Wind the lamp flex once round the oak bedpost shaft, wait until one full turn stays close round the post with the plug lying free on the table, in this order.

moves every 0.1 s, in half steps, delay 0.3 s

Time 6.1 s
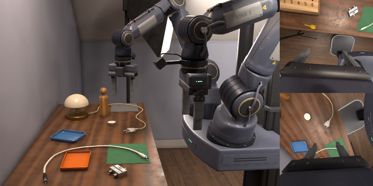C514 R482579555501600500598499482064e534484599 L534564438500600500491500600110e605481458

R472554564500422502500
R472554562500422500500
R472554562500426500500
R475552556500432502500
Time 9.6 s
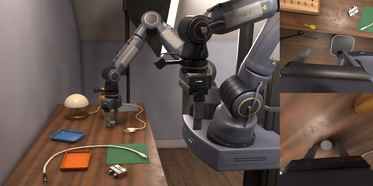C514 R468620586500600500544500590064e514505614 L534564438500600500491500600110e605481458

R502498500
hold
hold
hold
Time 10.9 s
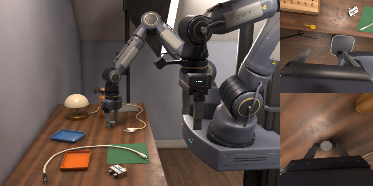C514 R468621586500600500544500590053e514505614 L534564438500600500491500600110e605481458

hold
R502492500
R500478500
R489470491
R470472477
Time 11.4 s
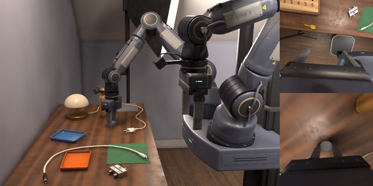C514 R468621586500600500544500590036e514505614 L534564438500600500491500600110e605481458

R463488470
R468510475
R481522484500500502500
R493524493
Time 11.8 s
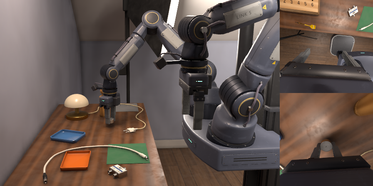C514 R464616582500600500543500590036e513505612 L534564438500600500491500600110e605481458

R500518498
R502508500
hold
hold
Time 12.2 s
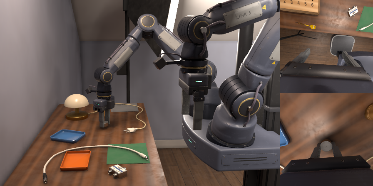C514 R460620579500600500543500590036e509509610 L534564438500600500491500600110e605481458

R502498502500500500522
hold
hold
hold
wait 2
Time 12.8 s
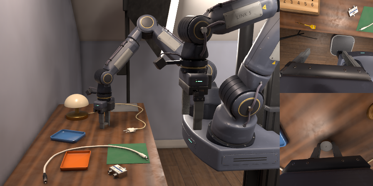C514 R460621579500600500543500590036e509509610 L534564438500600500491500600110e605481458

R502492500
R502478500
R502458498
R504440498500498500500
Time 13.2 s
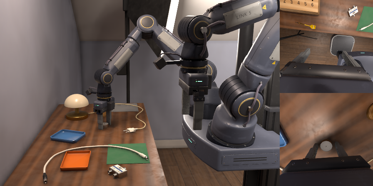C514 R460621580500600500543500590058e509509610 L534564438500600500491500600110e605481458

R521432492500482500500
R548436482500460500500
R571452475500442500500
R579474471500432498500
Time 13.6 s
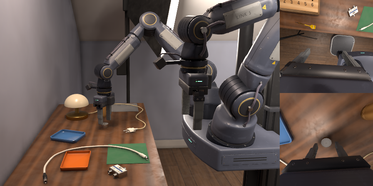C514 R461613579499600500543500590058e513505611 L534564438500600500491500600110e605481458

R583492470500428498500
R585500468500426500500
R581510470500432500500
R573520473500438498500
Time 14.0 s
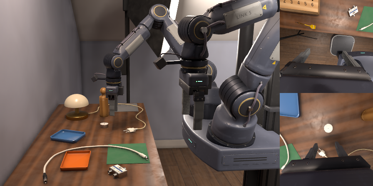C514 R473603574499600500506500600058e523497613 L534564438500600500491500600110e605481458

R556532481500454498500
R531542489500476500500
R515544495500490500500
R504534498
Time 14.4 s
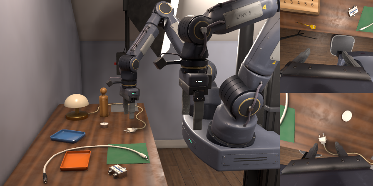C514 R490605568500600500456500590058e527494614 L534564438500600500491500600110e605481458

R502522500
hold
hold
hold
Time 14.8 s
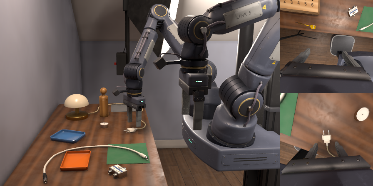C514 R494614566500600500446500584058e520498612 L534564438500600500491500600110e605481458

R502502504500502500494
R501508506
R502516504498502500500
R502520502
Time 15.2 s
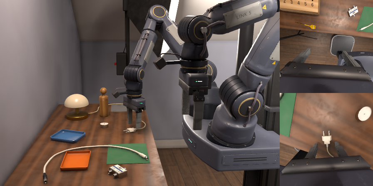C514 R494615566500600500446500584058e520498612 L534564438500600500491500600110e605481458

R504520502
R502516500
R502512500
R502508500
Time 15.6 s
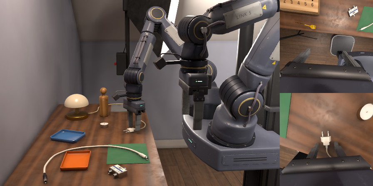C514 R494618567500600500447501585052e519500612 L534564438500600500491500600110e605481458

R502504500
hold
hold
R502500500500500502460
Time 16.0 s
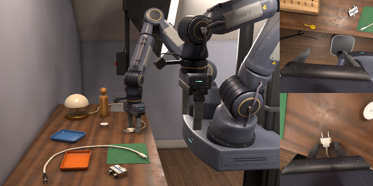C514 R494621567500600500447501585052e516501611 L534564438500600500491500600110e605481458

R502500500500500502460
R502500502500500500460
hold
R500500502500500500462
R500500500
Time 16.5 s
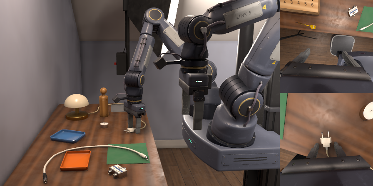C514 R494621567500600500447500585038e516501611 L534564438500600500491500600110e605481458

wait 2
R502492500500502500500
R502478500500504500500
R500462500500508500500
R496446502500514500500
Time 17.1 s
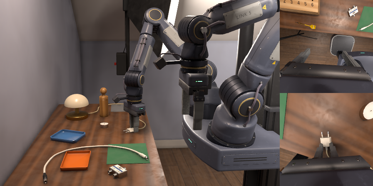C514 R494621567500600500447500585021e517501611 L534564438500600500491500600110e605481458

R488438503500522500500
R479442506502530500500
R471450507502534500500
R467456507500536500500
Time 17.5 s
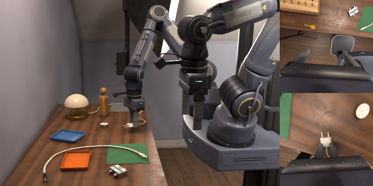C514 R493612567500600500454500589022e524496613 L534564438500600500491500600110e605481458

R467462507500536500500
R467466507500538500500
R467468507500538500500
R465468509500538502500
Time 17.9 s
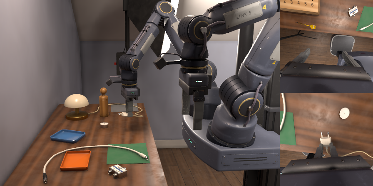C514 R488603568500600500475499597021e528493613 L534564438500600500491500600110e605481458

R465472509500536502500
R465476509500536500500
R465478511500538500500
R463480513500536500500
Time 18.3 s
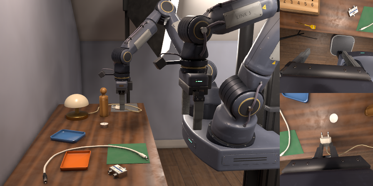C514 R479595570500600500506500600021e529492612 L534564438500600500491500600110e605481458

R463484513500536500500
R461488512500536500500
R458490514502538502500
R458494516502536502500
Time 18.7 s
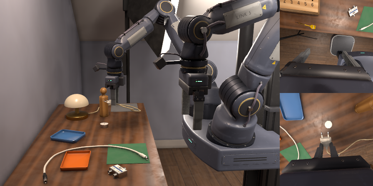C514 R472591572500600500530500595021e527492611 L534564438500600500491500600110e605481458

R458498518500536500500
R456502520500536500500
R456504520500536502500
R458506520500536502500
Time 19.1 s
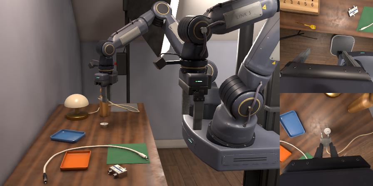C514 R462589576500600501558499582021e522495609 L534564438500600500491500600110e605481458

R462506524500538500500
R465506529500538500500
R471506533500536502500
R476506538500536502500
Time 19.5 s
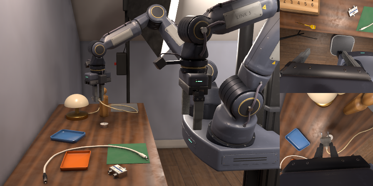C514 R452590580500600501578499563021e517499607 L534564438500600500491500600110e605481458

R482506540500534500500
R488506537500530500500
R495506532500524500500
R498504524500516500500
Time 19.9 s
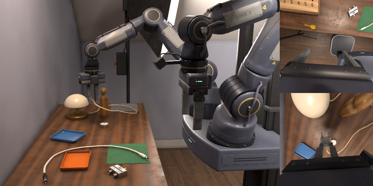C514 R446592586500600501591500542021e515501608 L534564438500600500491500600110e606481458

R499502514500510500500
hold
hold
R502498500
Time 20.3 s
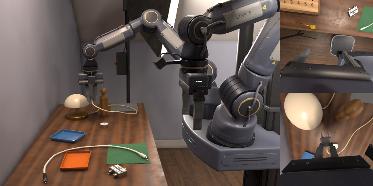C514 R444593593501600500597499524021e514503609 L534564438500600500491500600110e606481458

hold
R501498508500502500500
R498498520500504500500
R494498538500506500500
R493500554500508502500
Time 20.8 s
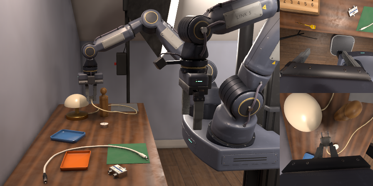C514 R444593594501600500597499523021e514503609 L534564438500600500491500600110e605481458

R491500571500512502500
R488498585500516502500
R487500593500520500500
R487502595500526500500
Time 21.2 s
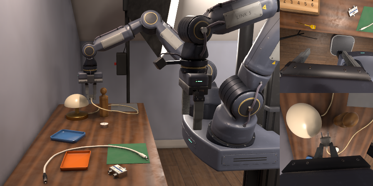C514 R442594603500600500598500518021e514504613 L534564438500600500491500600110e605481458

R488506585500532500500
R493510574500536500500
R497512556500536502500
R498512546502536502500
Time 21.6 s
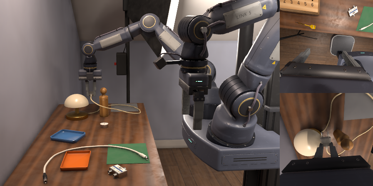C514 R439594623500600500600500501021e513509618 L534564438500600500491500600110e605481458

R501514536502536500500
R501514532500538500500
R505512529500538500500
R512512525500538500500
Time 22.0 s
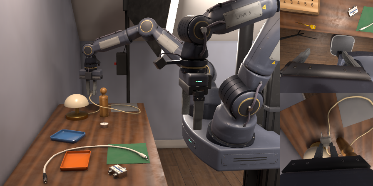C514 R438597633500600500597500478021e512512620 L534564438500600500491500600110e606481458

R516508524500538500500
R520506522500538502500
R525504516500536502500
R529504515500536500500
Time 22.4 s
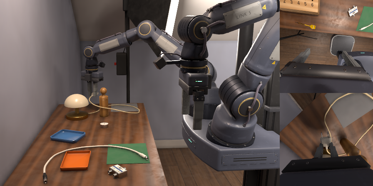C514 R439600640500600500587500452021e511515621 L534564438500600500491500600110e606481458

R529502513500536500500
R533504513500538500500
R535500511500538500500
R537500510500536500500
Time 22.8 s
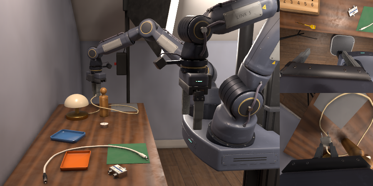C514 R443601644500600500571500430021e513512622 L534564438500600500491500600110e605481458

R539500508500536500500
R540500504500538500500
R538498502500538500500
R538498498500536498500
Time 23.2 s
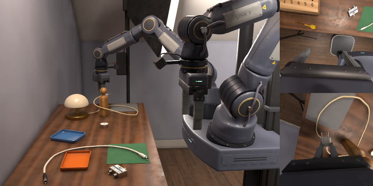C514 R452602646500600500546500411021e518507623 L534564438500600500491500600110e605481458

R537500495500536500500
R537500493500536500500
R539500490500538500500
R538498485500538500500
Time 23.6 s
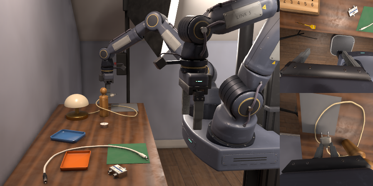C514 R459602647500600500523500403021e521503622 L534564438500600500491500600110e605481458

R536500481500536500500
R536500479500536500500
R536500477500536500500
R535500473500536500500
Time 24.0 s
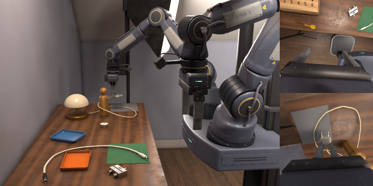C514 R466603644500600500495500400021e525498620 L534564438500600500491500600110e605481458

R533500467500538500500
R534500461498538498500
R532500455498536498500
R531502449500536500500
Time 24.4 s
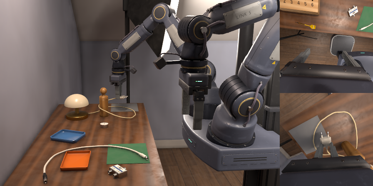C514 R474603639500600501465500406021e530493615 L534564438500600500491500600110e605481458

R530502439500536500500
R529502426500538500500
R524502418500536500500
R521504410500534500500
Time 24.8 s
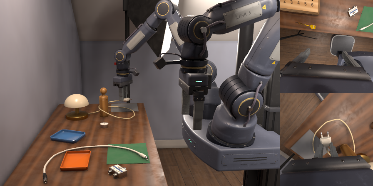C514 R481604628500600500440500420021e533488610 L534564438500600500491500600110e605481458

R519504403500530500500
R517504401498526500500
R515506401498524500500
R517506403498522500500
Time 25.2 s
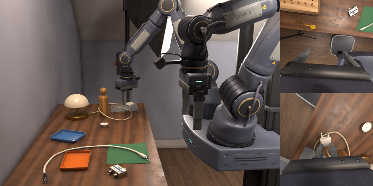C514 R485604613500600500423500436021e535486604 L534564438500600500491500600110e605481458

R519506403498518500500
R521506402500516500500
R521506404500514500500
R523506404498512500500
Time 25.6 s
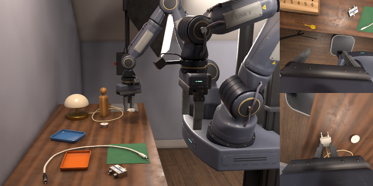C514 R488606592500600500413500451021e534484595 L534564438500600500491500600110e605481458

R523506404498510500500
R525506404498510500500
R527508404500510500500
R527508408500508500500
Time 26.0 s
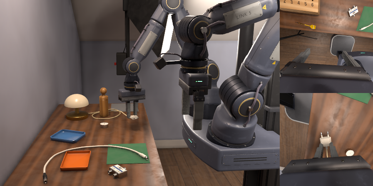C514 R493608568501600500408501461021e533483579 L534564438500600500491500600110e605481458

R525506408498508500500
R527506406498508502500
R527508404498506502500e512512439
R527508406498506500500e512514441
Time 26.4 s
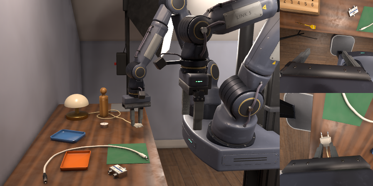C514 R498609550501600501406501467021e534484568 L534564438500600500491500600110e605481458

R527506410498506500500e513516443
R524506418500506500500e517516447
R518504433498504500500e514514457
R517504445498504500500e511512465
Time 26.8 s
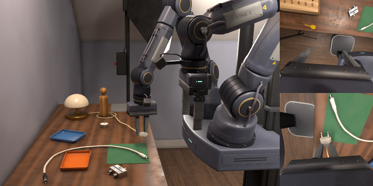C514 R504612527500600500404500473021e538487551 L534564438500600500491500600110e605481458

R514502459e508510475
R511502469498502500500e506508482
R506500480498502500500e505506488
Re502502496
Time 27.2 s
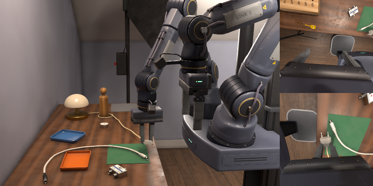C514 R507613514500600500403500476021e540490544 L534564438500600500491500600110e605481458

R502498500
hold
hold
R502498500
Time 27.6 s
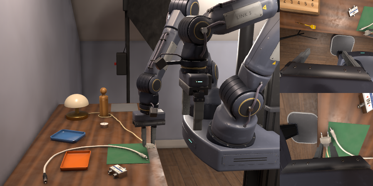C514 R509613509501600500403500477021e541491541 L534564438500600500491500600110e605481458

R504500496
R505500492500502500500
R507498491
R507498491500502502500
R505498490
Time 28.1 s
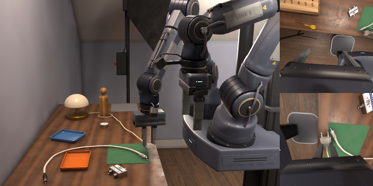C514 R509613509501600500403501477021e542491541 L534564438500600500491500600110e605481458

R505498492500502500500
R507498493
R507500491
R507500491498502500500
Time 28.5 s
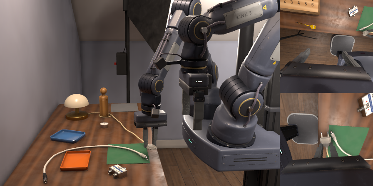C514 R510613506500600500402500479021e543491539 L534564438500600500491500600110e605481458

R505498490
R505498490
R507498491500502500500
R507498491
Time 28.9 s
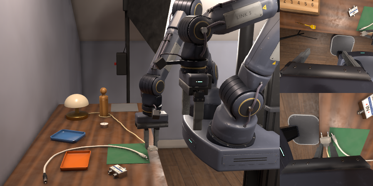C514 R511613504500600500402500480021e544492538 L534564438500600500491500600110e605481458

R505498490
R507498489
R507498489498502500500
R507498489
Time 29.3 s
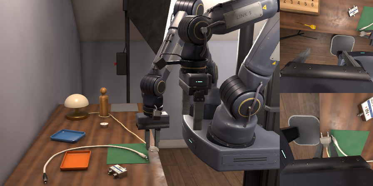C514 R512613502500600501402500481021e545492537 L534564438500600500491500600110e605481458

R507498489498502502500
R507498487
R507498487498502500500
R507498487
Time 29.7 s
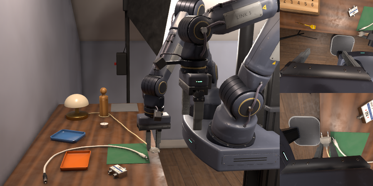C514 R513613500500600501402500482021e546493535 L534564438500600500491500600110e605481458

R507498487498502500500
R502498502498500500500
hold
hold
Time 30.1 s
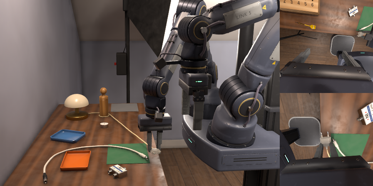C514 R513613499499600501401500483021e548494534 L534564438500600500491500600110e605481458

hold
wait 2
R495496506498508500500
R488496517498516500500
R479498530498526500500
